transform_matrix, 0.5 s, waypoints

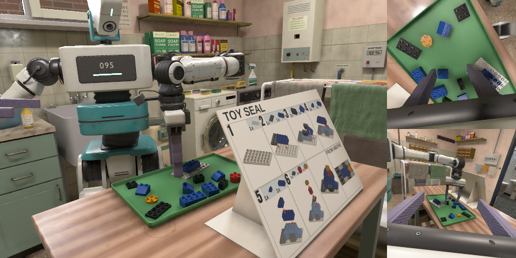R 424 -192 258, 9 99 -7, 100 -9 0, 128. L 483 187 72, -2 1 -100, -100 3 2, 73. Base. Camera 1170 96 358, -95 20 -25, 22 98 -4
right matrix: 0.005 0.996 0.091 0.424 0.070 -0.091 0.993 -0.192 0.998 0.002 -0.070 0.258; gripper: 0.128
left matrix: -0.026 -1.000 -0.017 0.483 -1.000 0.026 0.010 0.187 -0.010 0.017 -1.000 0.072; gripper: 0.073
base: 0.000 0.000 0.000

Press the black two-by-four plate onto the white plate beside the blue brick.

right matrix: 0.005 0.996 0.090 0.424 0.070 -0.090 0.993 -0.192 0.998 0.002 -0.070 0.257
left matrix: -0.599 -0.801 -0.011 0.569 -0.801 0.599 0.010 0.136 -0.002 0.015 -1.000 0.057
